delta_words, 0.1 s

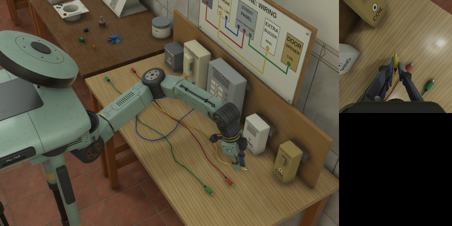R 262 1168 979, 27 96 -5, -41 7 -91, 13. Base. Camera 1236, 0 68 73, 100 -1 0

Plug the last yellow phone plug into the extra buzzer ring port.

R left 3 up 5 away 22 tipnear 1 ccw 14 close 13 B500500500
